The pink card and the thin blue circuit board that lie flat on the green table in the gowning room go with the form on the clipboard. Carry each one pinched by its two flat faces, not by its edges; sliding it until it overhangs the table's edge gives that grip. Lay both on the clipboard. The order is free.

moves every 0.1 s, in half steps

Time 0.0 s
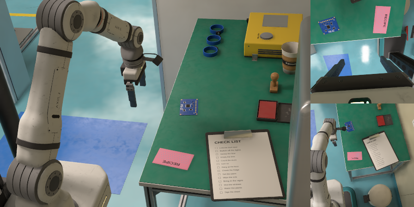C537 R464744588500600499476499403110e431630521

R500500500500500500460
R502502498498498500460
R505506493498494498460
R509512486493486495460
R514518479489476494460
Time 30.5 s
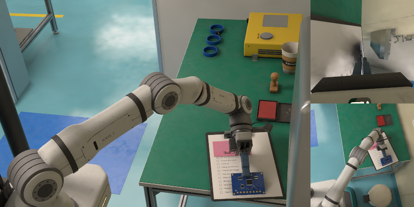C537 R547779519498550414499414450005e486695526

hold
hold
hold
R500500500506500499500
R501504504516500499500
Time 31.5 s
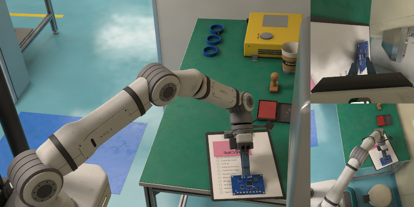C537 R547781522499570428499428430022e486685522

R500502520
R499500515
hold
hold
hold
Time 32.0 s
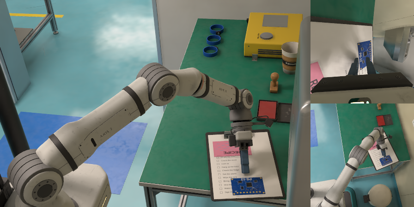C537 R547782525499571430499430429022e485686523

R499484506
R501464514500500500540
R501438524500500500540
R501422535500500500540
R501412545500500500540
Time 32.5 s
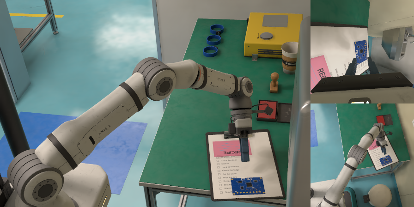C537 R547770530499571430499430429037e483681524

R501412551500500500533
R500420549
R501434541
R500454529
R500472518
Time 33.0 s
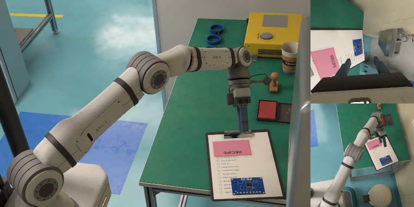C537 R547751542499571430499430429070e479679528

R499486506
hold
hold
hold
hold
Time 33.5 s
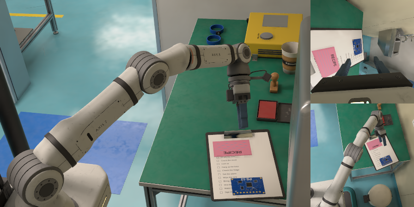C537 R547749543499571430499430429070e479679528

R500500500
hold
hold
hold
